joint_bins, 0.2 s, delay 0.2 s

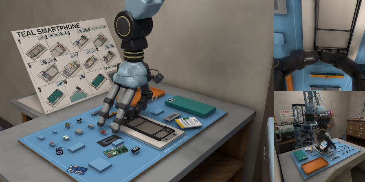R joints 50 37 15 114 -17 32 -92, 533 -367 894, 0 0 -100, 36 93 0, 1, tips 0 -14 158, 30 110 168, 0 10 160, -30 110 168. Torso joints 527. Camera 226 430 1308, 33 -87 -37, -94 -35 0

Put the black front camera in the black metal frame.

128 128 128 128 128 128 128 0 128 128 128 128 128 128 128 128 128 128 128 128 128
